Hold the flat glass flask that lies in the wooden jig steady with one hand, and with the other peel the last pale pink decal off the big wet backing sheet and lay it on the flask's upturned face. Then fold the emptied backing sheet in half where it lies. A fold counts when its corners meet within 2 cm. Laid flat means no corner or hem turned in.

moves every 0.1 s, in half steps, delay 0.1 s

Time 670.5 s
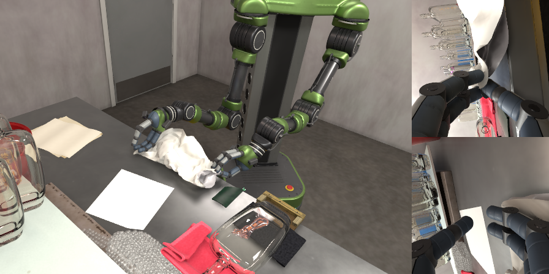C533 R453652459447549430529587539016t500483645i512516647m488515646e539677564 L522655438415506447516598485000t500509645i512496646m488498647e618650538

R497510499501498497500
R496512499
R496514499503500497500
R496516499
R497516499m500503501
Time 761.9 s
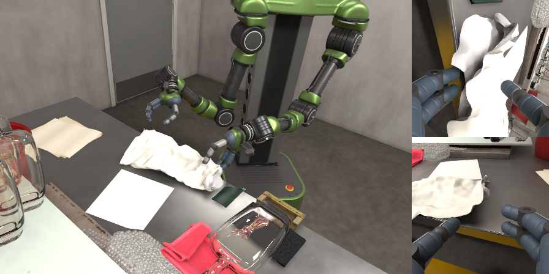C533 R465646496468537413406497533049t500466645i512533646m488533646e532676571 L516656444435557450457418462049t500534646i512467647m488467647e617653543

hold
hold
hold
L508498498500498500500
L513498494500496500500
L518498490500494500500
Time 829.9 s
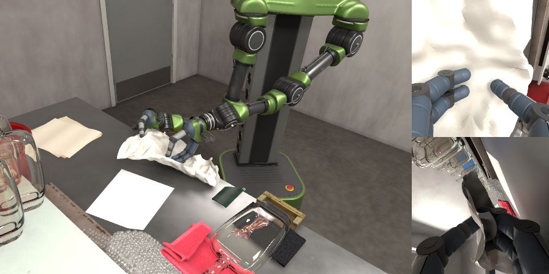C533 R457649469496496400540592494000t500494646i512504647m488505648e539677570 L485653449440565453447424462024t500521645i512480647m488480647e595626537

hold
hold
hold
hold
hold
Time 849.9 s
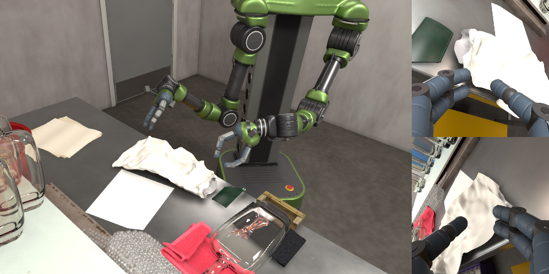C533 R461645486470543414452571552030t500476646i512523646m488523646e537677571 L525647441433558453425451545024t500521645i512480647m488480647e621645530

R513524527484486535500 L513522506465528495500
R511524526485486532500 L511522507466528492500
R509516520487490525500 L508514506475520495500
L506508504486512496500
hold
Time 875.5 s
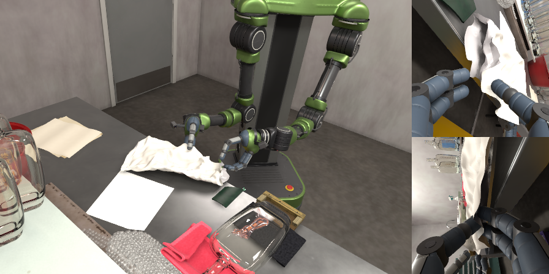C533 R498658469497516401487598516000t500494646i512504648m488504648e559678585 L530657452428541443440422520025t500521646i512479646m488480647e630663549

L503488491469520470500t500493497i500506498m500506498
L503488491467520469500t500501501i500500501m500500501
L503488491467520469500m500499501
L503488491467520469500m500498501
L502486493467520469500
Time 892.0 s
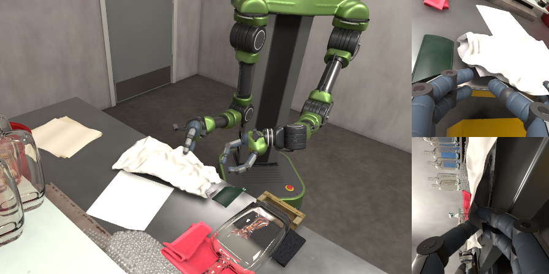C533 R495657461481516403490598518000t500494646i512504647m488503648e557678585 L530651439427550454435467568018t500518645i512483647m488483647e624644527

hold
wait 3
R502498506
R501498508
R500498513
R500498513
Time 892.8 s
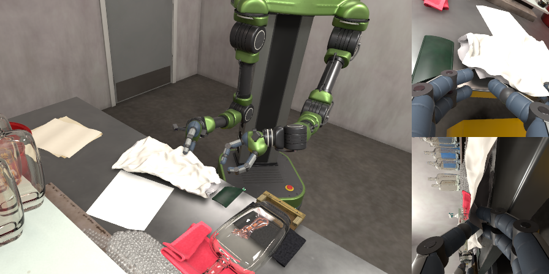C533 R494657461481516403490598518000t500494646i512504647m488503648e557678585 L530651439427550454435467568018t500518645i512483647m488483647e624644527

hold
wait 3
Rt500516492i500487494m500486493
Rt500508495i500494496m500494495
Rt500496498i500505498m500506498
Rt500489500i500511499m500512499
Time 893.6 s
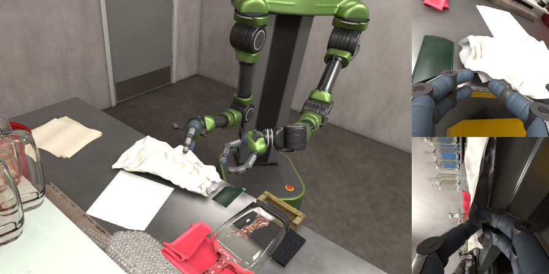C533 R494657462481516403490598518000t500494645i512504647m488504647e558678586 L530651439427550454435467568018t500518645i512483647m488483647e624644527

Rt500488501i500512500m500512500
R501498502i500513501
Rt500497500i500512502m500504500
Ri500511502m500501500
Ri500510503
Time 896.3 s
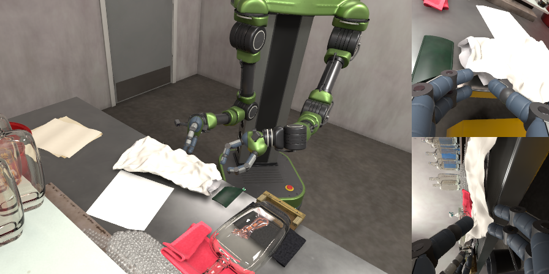C533 R496657471481516403490598518020t500483645i512525649m488516646e563677590 L530651439427550454435467568018t500518645i512483647m488483647e624644527

R443484552508498525500
R425480554512498530500i500495499
R419480556514498531500
R417480556514500531500
R423482553515500533500
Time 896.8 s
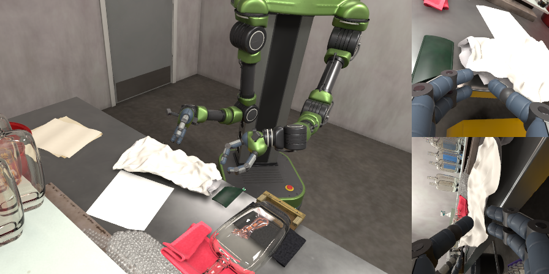C533 R484654481479519404473593524015t500483645i512516647m488516646e563677585 L530651439427550454435467568018t500518645i512483647m488483647e624644527

R431484541515498533500
R441486532516498535500
R445488526516498535500
R447488524514498536500
R449486523514496536500
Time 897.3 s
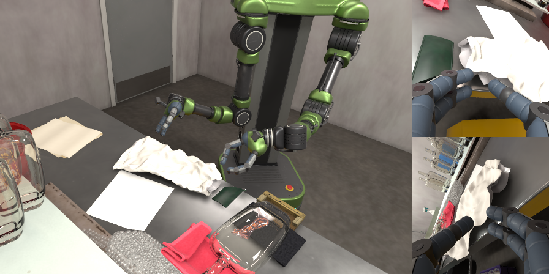C533 R470652488475523406452581533015t500483645i512516646m488516646e553678578 L530651439427550454435467568018t500518645i512483647m488483647e624644527

R449488523514496536500
R449488523516498535500
R456490521514498531500
R473492513
hold
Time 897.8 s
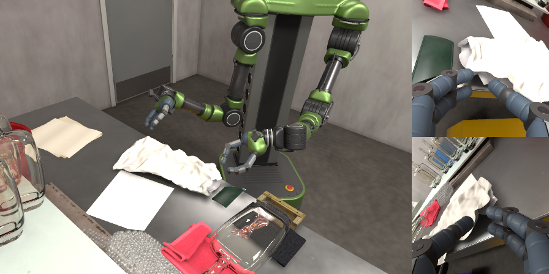C533 R460650493471526408434564539015t500483645i512516646m488516646e542678575 L530651439427550454435467568018t500518645i512483647m488483647e624644527

R497496503
hold
hold
R503500501495502491500t500496500i500504500m500504500 L501500504509496510500t500503500i500497500m500497500
R506504498493502484500t500495500i500505500m500505500 L502500506518492522500t500504500i500496500m500496500
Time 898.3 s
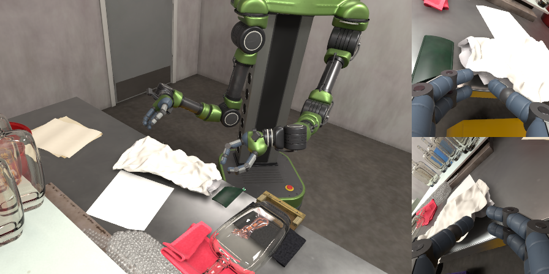C533 R459650493471526408432562539015t500483645i512516646m488516646e540678574 L530651439427550454435467568018t500518645i512483647m488483647e624644527

R508506498490504476500i500505500 L502502508526488529500
R507508496489504474500 L502502508530486532500
R508508498489504472500 L502502508530486532500
R506508498488504470500 L503504510530486532500
R506508498488504470500 L502504508530486532500
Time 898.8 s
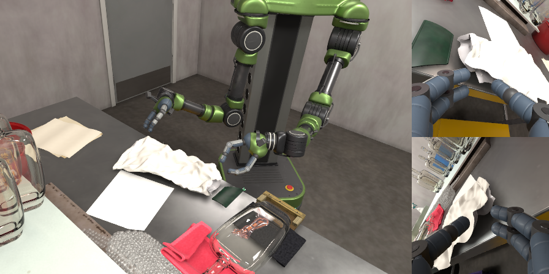C533 R460651492473525407445575536025t500478645i512521646m488521646e543678575 L530652440421543456438444555026t500522646i512479647m488479647e626648530

R505508496489504472500 L503504510530486532500
R507508496489504472500 L502504508530486532500
R507506496489504472500 L503504510530486532500
R508506498489504472500 L501502510530486532500
R508506498489504472500 L501502510530486532500
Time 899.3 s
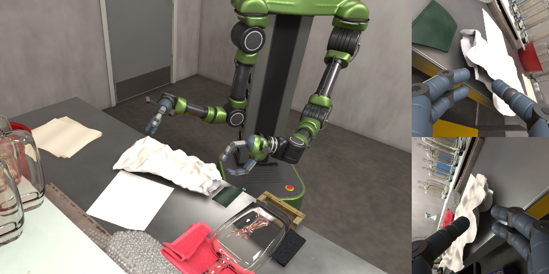C533 R461653491475523406462587531025t500478645i512521646m488521646e546678576 L530653442417535457449421535026t500522646i512479647m488479647e628652534

R508508498489504472500 L501502510530486532500
R505506496489504474500 L501504508527486531500
R504504499494502481500 L500502506520490523500
R504502499496502489500
R503500501
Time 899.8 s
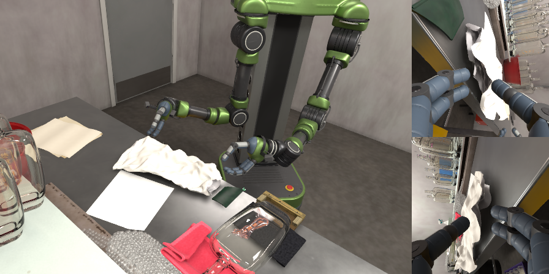C533 R462654490477521405479594526025t500478645i512521646m488521646e550678577 L530653443415526455464408515026t500522646i512479647m488479647e629656539

hold
hold
L485484501511494490500t500504500i500496500m500496500
L472468499521490481500t500507500i500493500m500493500
L459450497531486473500
L456446493535484472500
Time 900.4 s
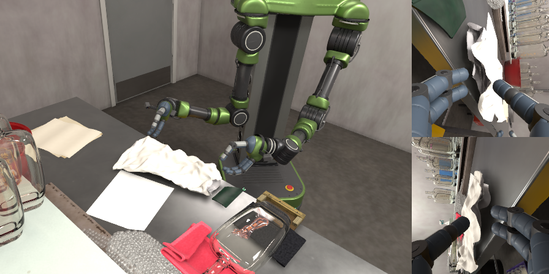C533 R462655490477521405480594526025t500478645i512521646m488521646e550678577 L528652443417531455461408509032t500525646i512476647m488476647e628656540

L455442491535482472500
L455446491536482474500
L458460488536478474500
L462480487534476474500
L465494484532474475500
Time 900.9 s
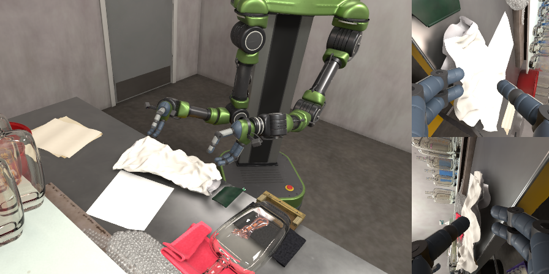C533 R462655490477521405480594526025t500478645i512521646m488521646e550678577 L519643441430557457444419483040t500529646i512472647m488472647e618647535

L465500484532474475500
L467500483532474477500
L468502485531476477500
L480512490520482485500
L489522497511490490500
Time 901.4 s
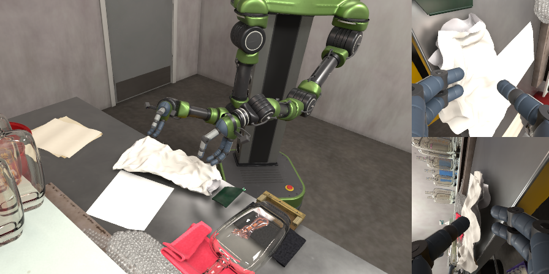C533 R462655490477521405480594526025t500478645i512521646m488521646e550678577 L512643438449577462437436456040t500529646i512472647m488472647e607632530

L498532501
L501534502
L503532501
L503528501
L503524501
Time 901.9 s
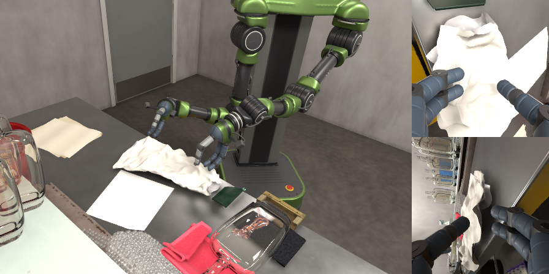C533 R462655490477521405480594526025t500478645i512521646m488521646e550678577 L510649437454581464437441450040t500529646i512472647m488472647e604629529

L503522501
L501520502
L501518502
L501512502
hold
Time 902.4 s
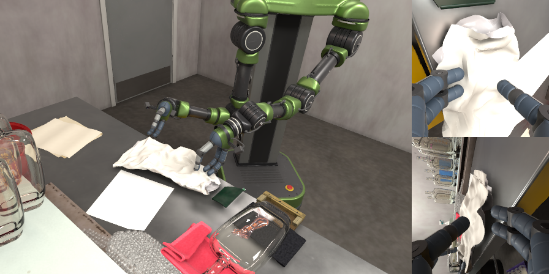C533 R462655490477521405480594526025t500478645i512521646m488521646e550678577 L510654437454581464437441450040t500529646i512472647m488472646e605630530

hold
L503500503
Lm500499500
hold
hold
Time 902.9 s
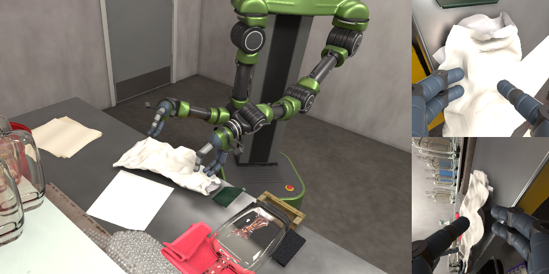C533 R462655490477521405480594526025t500478645i512521646m488521646e550678577 L510655437454581464437441450039t500529646i512472647m488473646e605630530

Lm500498501
hold
Lm500497501
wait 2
L501498502
hold
L501500502m500497500
L501498502
L503490501
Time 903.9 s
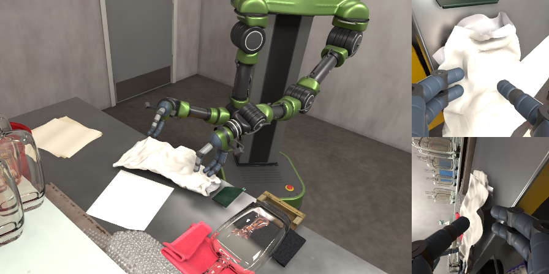C533 R462655490477521405480594526025t500478645i512521646m488521646e550678577 L510655437454581464437441450040t500529646i512472647m488472647e605630530

L503482503
L503476503
L503474503m500500501
L501472504m500501500
L503470503496502501500m500502500
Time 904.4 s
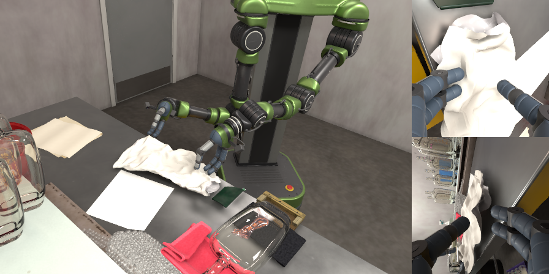C533 R462655490477521405480594526025t500478645i512521646m488521646e550678577 L510652437454581464437441450041t500529646i512472647m488470647e605630530

L508466506491506505500
L513462508485510507500
L518460511482514508500
L520466510479518507500
L524478509475522502500
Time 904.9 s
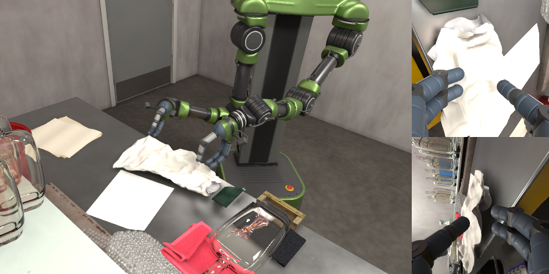C533 R462655490477521405480594526025t500478645i512521646m488521646e550678577 L512645438449576460436436458040t500529646i512472647m488472647e607633531

L525494506470526497500
L529504505466530492500
L529510505463532491500
L532510507463532491500
L530510507463532491500
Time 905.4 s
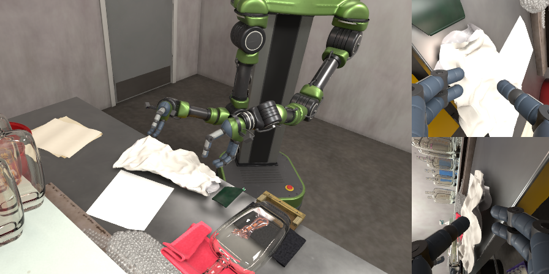C533 R462655490477521405480594526025t500478645i512521646m488521646e550678577 L517645439443569455428432485040t500529646i512472647m488472647e613640532

L531510505463532491500
L529508505463532491500
L529510505465532490500
L529510505465532490500
L529508505464532493500
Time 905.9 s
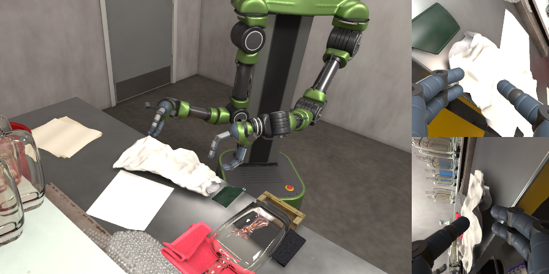C533 R462655490477521405480594526025t500478645i512521646m488521646e550678577 L522647440437561452424437518040t500529646i512472647m488472647e618645532

L531508505464532493500
L531508505464534493500
L531508505463532491500
L529510505463532491500
L525510506468528492500
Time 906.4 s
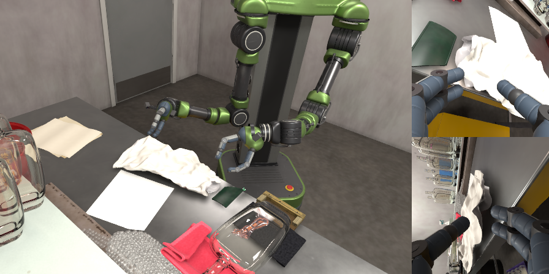C533 R462655490477521405480594526025t500478645i512521646m488521646e550678577 L528649440430553452429450549040t500529646i512472647m488472647e623647531

L518506505479520494500
hold
hold
hold
hold
R513484487511500494500t500493500i500507500m500507500 L503502503508494510500
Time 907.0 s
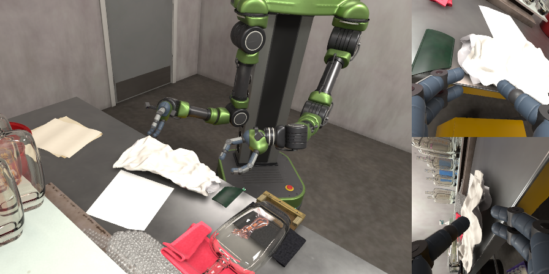C533 R462655490477521405480594526025t500478645i512521646m488521646e550678577 L531650441426550454433459562040t500529646i512472647m488472647e625646529

R525470475523502486500 L502506506518490522500
R536456463534504481500t500494500 L502510508525486532500
R539452460537506477500m500503500 L501508508526484536500
R538450460537506477500 L501510510526484536500
R535452459535506478500 L499510511526484536500
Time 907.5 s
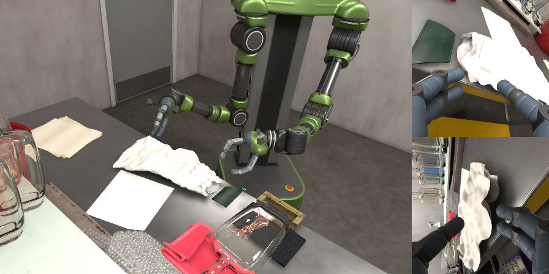C533 R466650485478538410489591541039t500471645i512528647m488527646e549678576 L531651441423544454436444553040t500529646i512472647m488472647e627650532

R529466455533508479500 L499510511525486532500
R524482450532510481500 L501510508524488530500
R518494446532512481500 L501508508524490528500
R516498444530512482500 L501508508524492528500
R515500443530512482500 L501508508523492526500
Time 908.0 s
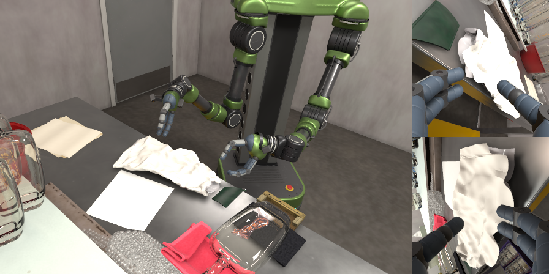C533 R472645475481560423504579561040t500471645i512528647m488528646e539677569 L530653443418535454447423535040t500529646i512472647m488472647e629655537

R515500443530512482500 L501506508523492526500
R515502443530512484500 L501506508523490526500
R514502447529512484500 L501506508523492526500
R511508463522510489500 L502504506516494518500
R508514480
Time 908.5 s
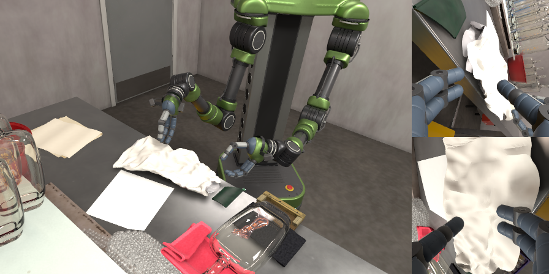C533 R475646464483577439518563575040t500471645i512528647m488528646e530674556 L530655444415528455461410518040t500529646i512472647m488472647e629657540

R504522494
R502524499
R503522501
R501520502
R501518502
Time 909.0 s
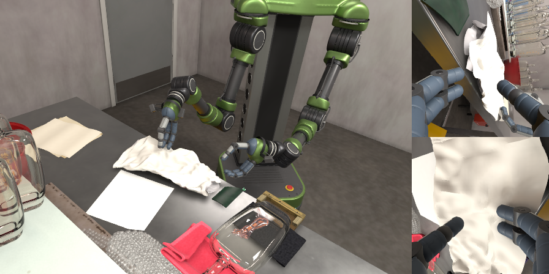C533 R475651461484581444522558578040t500471645i512528647m488528646e531673555 L530655444415526454464408514040t500529646i512472647m488472647e629658541

R501516502
R501516502
R503514501
R503510501
hold
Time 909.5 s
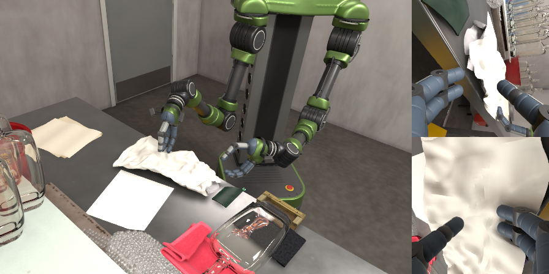C533 R475654461484581444522559578040t500471645i512528647m488528646e532674556 L530655444415526454464408514040t500529646i512472647m488472647e629658541

hold
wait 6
R501500502
R501498502
R501492504
R501484504
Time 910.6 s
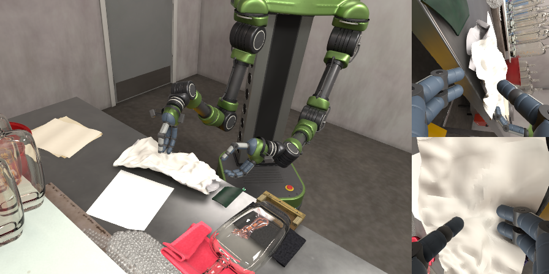C533 R475655461484581444522559578039t500471645i512528646m488528646e533674557 L530655444415526454464408514040t500529646i512472647m488472647e629658541

R501478504
R503474501
R503474501
R503472503
R503470510495496504500
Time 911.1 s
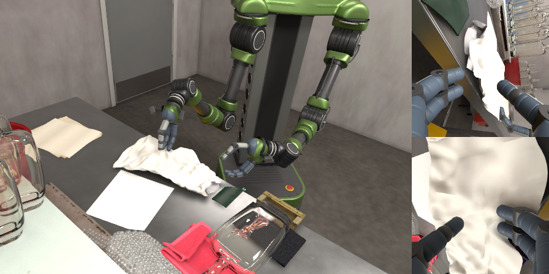C533 R475652461484581444522559578039t500471645i512528646m488528646e531674555 L530655444415526454464408514040t500529646i512472647m488472647e629658541

R503466516490492509500
R505462522485488513500
R504464526484488516500
R496476533484484522500
R486490542487482530500
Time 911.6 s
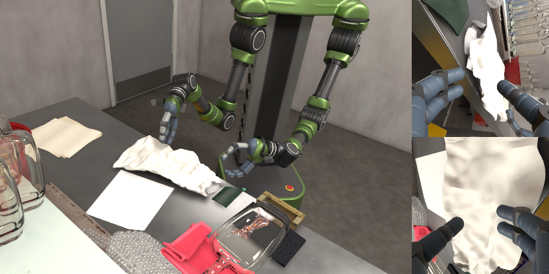C533 R476646464482576438515564575039t500471645i512528646m488528646e531674557 L530655444415526454464408514040t500529646i512472647m488472647e629658541

R478502549486480536500
R475506552485480538500
R475508552483480539500
R475506552483480539500
R475508552485480538500
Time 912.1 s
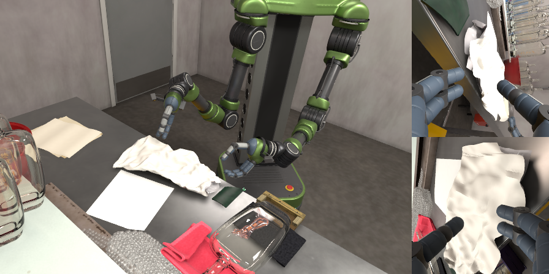C533 R472645473475565428489572569039t500471645i512528646m488528646e536677566 L530655444415526454464408514040t500529646i512472647m488472647e629658541

R475508552486480540500
R473508553486480540500
R473506553484480541500
R472506551484480541500
R472506551486480540500
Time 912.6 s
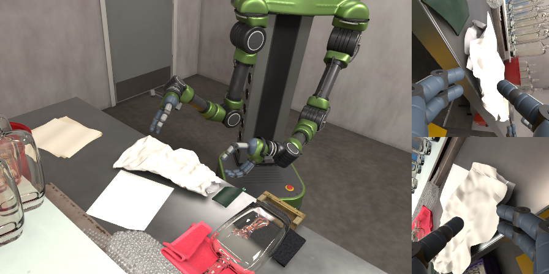C533 R466647483470549418460571557039t500471645i512528646m488528646e541678572 L530655444415526454464408514040t500529646i512472647m488472647e629658541

R472508551486480540500
R476508550487480538500
R483504537490486526500
hold
hold
